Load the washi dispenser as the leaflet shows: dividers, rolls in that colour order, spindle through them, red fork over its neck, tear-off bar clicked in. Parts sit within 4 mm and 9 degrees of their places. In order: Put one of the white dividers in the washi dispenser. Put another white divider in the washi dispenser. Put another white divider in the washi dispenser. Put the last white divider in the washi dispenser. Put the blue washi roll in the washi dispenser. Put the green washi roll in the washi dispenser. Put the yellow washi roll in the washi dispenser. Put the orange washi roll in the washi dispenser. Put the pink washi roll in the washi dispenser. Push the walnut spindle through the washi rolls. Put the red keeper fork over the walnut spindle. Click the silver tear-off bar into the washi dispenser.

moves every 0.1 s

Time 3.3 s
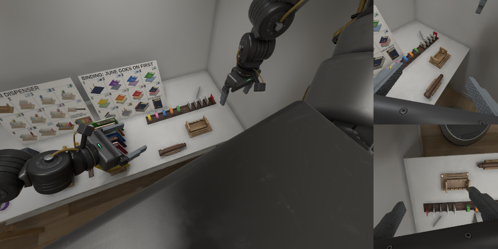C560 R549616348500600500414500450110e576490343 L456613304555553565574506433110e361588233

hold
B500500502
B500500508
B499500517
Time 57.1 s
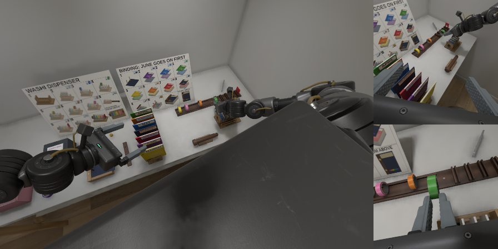C560 R546676387475570567594500535013e618591327 L456613304555553565574506433110e360588233

R531503458508500503500
R531504459508500503500
R527505465508500503500
R521507473507500502500
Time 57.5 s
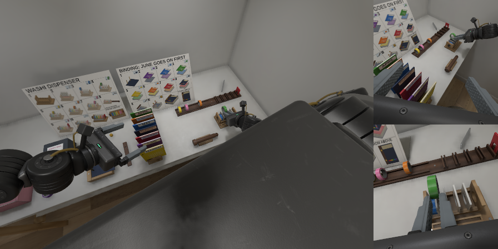C560 R559677370471561574593501536013e625591317 L456613304555553565574506433110e360588233

R512509484
R505509493
hold
hold
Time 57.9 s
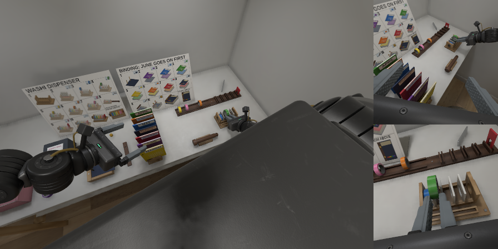C560 R561680367471559575593500536013e626594314 L456613303555553565574506433110e360588232

hold
R500500500
hold
R500503500
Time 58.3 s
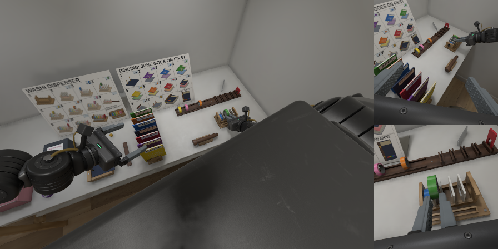C560 R561680367471559575593500536013e625594314 L456613304555553565574506433110e360588233

R500507500
R500513500
R500520500
R500523500
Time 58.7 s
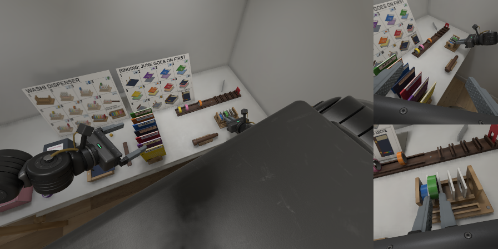C560 R561686367471559575593500536013e624598313 L456613304555553565574506433110e360588233

R499521501e490514498
R499514501e492509500
Re496504501
R500501499500500500500
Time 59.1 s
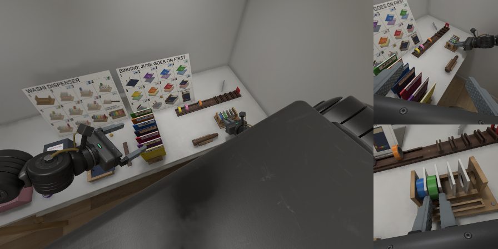C560 R561691367471559575593500536013e621602312 L456613304555553565574506433110e361588232

hold
hold
R501500500500500500511
hold
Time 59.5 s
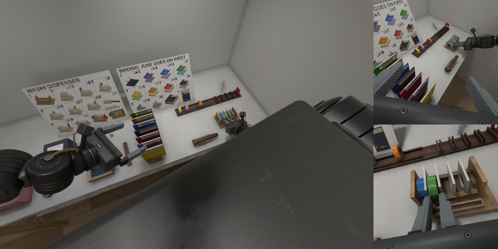C560 R561691367471559575593500536020e621602312 L456613304555553565574506433110e360588232

hold
hold
hold
hold
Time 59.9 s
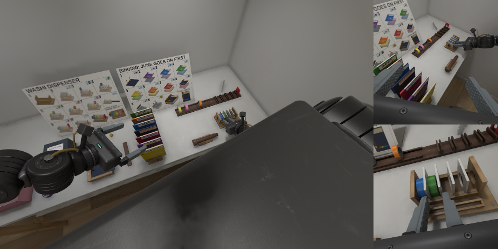C560 R561691367471559575593500536024e621602312 L456613304555553565574506433110e360588232

hold
hold
R501487497
R500475495500500500514
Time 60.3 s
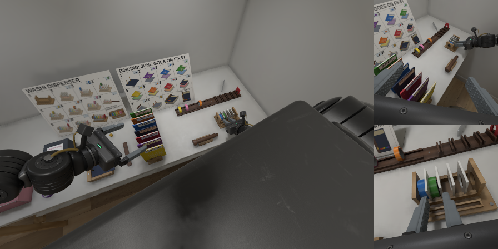C560 R561688366471559575593500536024e622601312 L456613303555553565574506433110e360588232

R489469496
R475472500
R459482506
R448493511
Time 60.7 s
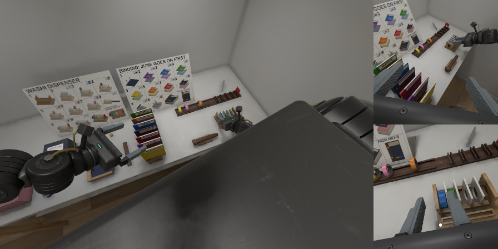C560 R549679367471559575593500536038e622598315 L456613304555553565574506433110e360588233

R441499514499500500500
R442499514
R442499514
R442499512
